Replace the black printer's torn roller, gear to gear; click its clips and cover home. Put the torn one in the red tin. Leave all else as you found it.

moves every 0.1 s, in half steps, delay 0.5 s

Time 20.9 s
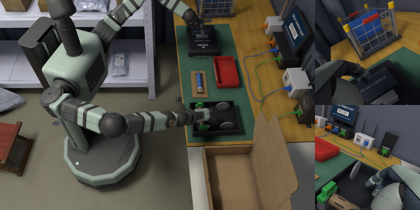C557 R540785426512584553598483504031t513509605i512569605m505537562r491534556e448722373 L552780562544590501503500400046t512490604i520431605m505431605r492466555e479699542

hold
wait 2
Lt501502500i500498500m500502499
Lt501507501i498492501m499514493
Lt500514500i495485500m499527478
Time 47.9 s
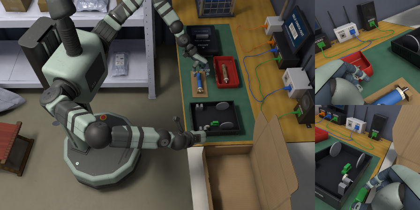C557 R530780396498585553600500504015t513520605i513558606m505538553r491536547e437717361 L544788486500585447400500501031t513491604i513430605m506464562r492466555e477704549

L497530500t500496500i500505500
L497524500t500496500i500505500
L496516499t500496500i500505500
L496508499t500496500i500505500
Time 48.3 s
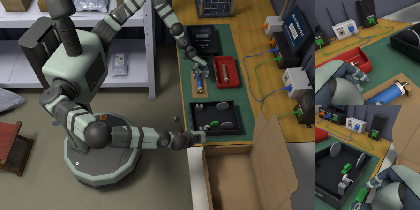C557 R530780395498585553600500504015t513520605i513558606m505538553r491536547e437717361 L543794486499585447400499501024t513486604i513436605m506464562r492466555e480707548

Lt499496500i500505500
Lt499496500i500506500
Lt499496500i500506500
Lt500501500i500502500
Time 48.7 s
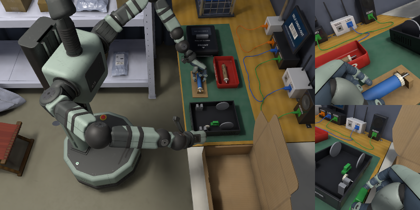C557 R530780395498585553600500504015t513520605i513558606m505538553r491536547e437717361 L543800486499585447400499501017t513482604i513441605m506464562r492466555e482710547

Lt501495499i501506498
Lt501489497i502511496m500500498r500500498
Lt501484496i502514495m500500497
L499494499r500500498
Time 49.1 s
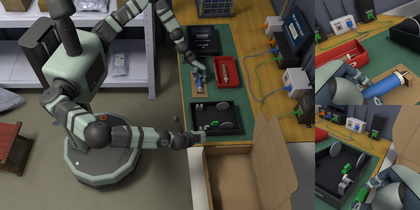C557 R530780395498585553600500504015t513520605i513558606m505538553r491536547e437717361 L543800486499585447400500501010t512478605i513446606m506464562r492466555e482710547

L499474499m500500497r500500498
L497450497r500500498
L497424483500500497500i502514495m500500497r500500498
L496412465e480456489
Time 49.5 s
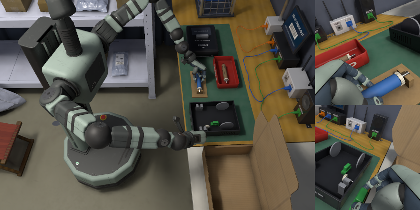C557 R530780395498585553600500504015t513520605i513558606m505538553r491536547e437717361 L543801486499585447400499501009t513478604i513448605m506463561r492466554e482710547

L494426435500498494500t502485495m500500497r500500498e497460463
L492452411500498492500
L491478395501498490500
L491492390500498492500t502486496m500499498r500499498
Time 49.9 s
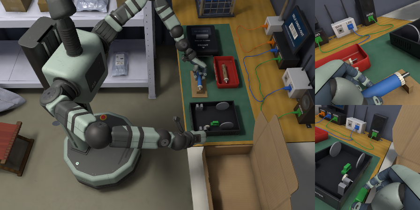C557 R530780396498585553600500504015t513520605i513558606m505538553r491536547e437717361 L543792485499585447400500501009t512477604i513448605m506463557r492466551e479705547

L491498390499498490500
L489498391500496489500
L489498391500496489500
L491500393499498490500t502485496r500499499
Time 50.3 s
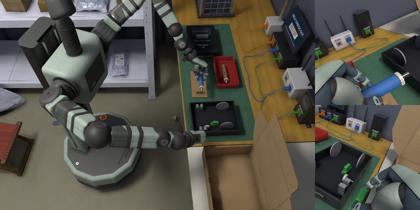C557 R530780395498585553600500504015t513520605i513558606m505538553r491536547e437717361 L542781471504585447400504500008t512477604i513448605m506463555r492466550e479699541

L492508402500498492500
L492518414500498492500
L494532449
L496538482
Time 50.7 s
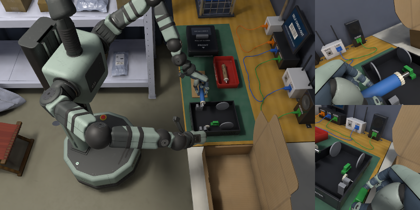C557 R530780395498585553600500504015t513520605i513558606m505538553r491536547e437717361 L541781445512584448401512498009t512477604i513448605m506462553r492465548e485696515

L499526501
hold
hold
hold
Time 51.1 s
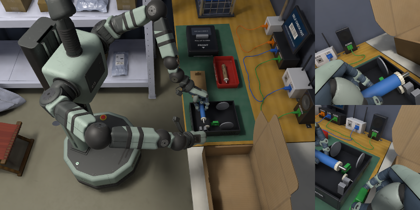C557 R530780395498585553600500504015t513520605i513558606m505538553r491536547e437717361 L540784428516584447402517497009t513477604i513448605m506462553r492464547e487699500

hold
L499500501
L499506501
L497520503
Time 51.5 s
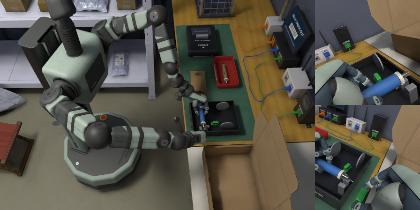C557 R530780395498585553600500504015t513520605i513558606m505538553r491536547e437717361 L540789427517583447402517496009t513477604i513448605m506462553r492464547e488703496

L499526504
L499526504
L499520501
L497518500
L497512500
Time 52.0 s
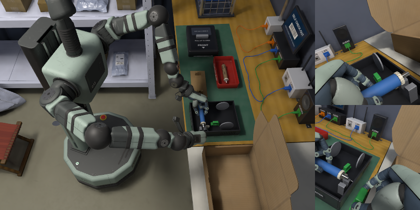C557 R530780395498585553600500504015t513520605i513558606m505538553r491536547e437717361 L540790427517583447402517497009t513477604i513448605m506462553r492464547e489704495

hold
hold
Lt501489497i502510497
Lt500496499i500504499
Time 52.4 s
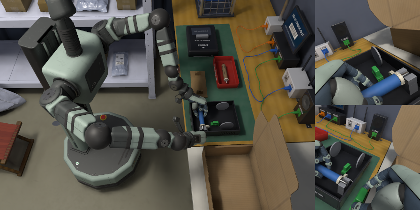C557 R530780395498585553600500504015t513520605i513558606m505538553r491536547e437717361 L540795428516584448402517497009t513477604i513448605m506462553r492464547e490707495

L499498501t500501500i500499500
hold
Lt500501500
Lt500501500i500499500
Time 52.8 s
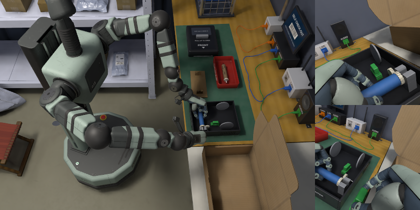C557 R530780395498585553600500504015t513520605i513558606m505538553r491536547e437717361 L540796427517583447402518497009t513477604i513448605m506462553r492464547e490708494

L499496501t500503500i500497500
L499492501t500507500i500491500m500501502r500501502
L499478501t500509500i500489500m500501506r500502505
L501464501499500501500t500510500i500489500m500502506r500502505
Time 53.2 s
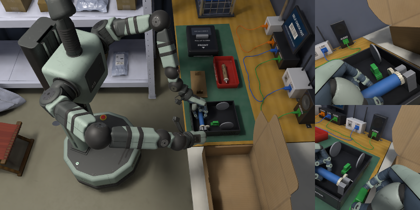C557 R530780395498585553600500504015t513520605i513558606m505538553r491536547e437717361 L540796427517584448402517497012t513479604i513446606m506462553r492464547e490708494

L517452494499500507500t500511500i500489500m499500505r500501505
L537452486500500514500t500507500m499500504r500500504
L556468477500500520500t500503500
L563490476500500523500
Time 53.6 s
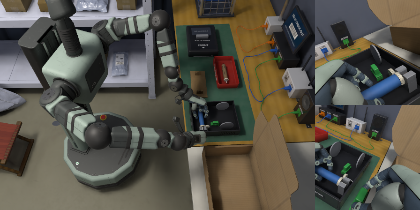C557 R530780395498585553600500504015t513520605i513558606m505538553r491536547e437717361 L540796428517584448402517497019t513483604i513440606m506463554r492465548e490708494

L545510483500500517500
L521518493500500508500
L504514499
hold
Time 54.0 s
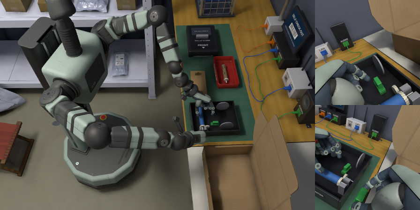C557 R529780395498585553600500504015t513520605i513558606m505538553r491536547e437717361 L545787425511584447401511496035t513494604i513428606m505464561r492466554e489704496

hold
hold
hold
hold
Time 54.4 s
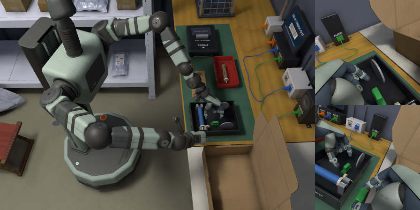C557 R530780395498585553600500504015t513520605i513558606m505538553r491536547e437717361 L553789422502585447400500496036t513494604i513428606m505464562r492466555e490709493

L499498504
hold
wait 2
L503506500499502501500t500496500i500502500
L510514499t500494500i500504500
